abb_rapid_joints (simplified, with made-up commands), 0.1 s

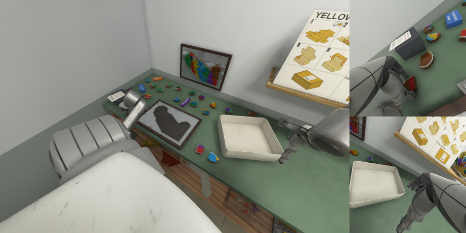R joints 79 41 -64 113 -127 93 -97, 561 -25 273, 0 0 -100, 100 0 0, 104, tips 9 -10 133, 25 112 135, 7 113 135, -11 113 131. L joints -11 32 30 93 -3 -91 78, 268 773 18, 0 0 -100, 31 -95 0, 19, tips 14 -26 134, 17 -76 135, 7 -47 76, -11 -44 68. Torso joints 789. Base. Head 50 47. Camera 106 63 687, 44 52 -73, 77 -64 0
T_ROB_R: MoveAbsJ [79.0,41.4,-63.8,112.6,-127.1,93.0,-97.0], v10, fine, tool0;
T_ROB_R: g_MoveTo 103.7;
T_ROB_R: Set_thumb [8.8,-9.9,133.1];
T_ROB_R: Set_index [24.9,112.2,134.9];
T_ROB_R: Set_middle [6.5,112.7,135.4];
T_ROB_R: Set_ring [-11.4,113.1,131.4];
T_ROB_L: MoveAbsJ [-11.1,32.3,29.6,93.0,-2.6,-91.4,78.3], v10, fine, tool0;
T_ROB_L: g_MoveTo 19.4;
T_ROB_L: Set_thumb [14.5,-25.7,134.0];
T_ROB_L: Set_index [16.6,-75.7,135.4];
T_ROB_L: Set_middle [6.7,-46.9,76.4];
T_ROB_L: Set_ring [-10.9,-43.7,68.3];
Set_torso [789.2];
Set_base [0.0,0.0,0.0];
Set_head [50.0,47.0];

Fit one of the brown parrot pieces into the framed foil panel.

T_ROB_L: MoveAbsJ [-11.0,32.5,29.9,93.5,-2.4,-92.0,78.1], v20, fine, tool0;
T_ROB_L: g_MoveTo 4.4;
T_ROB_L: Set_thumb [14.5,-32.7,133.0];
T_ROB_L: Set_index [16.9,-69.6,134.3];
T_ROB_L: Set_middle [6.7,-46.9,73.4];
T_ROB_L: Set_ring [-10.9,-43.7,66.1];
Set_base [0.0,-0.1,0.0];
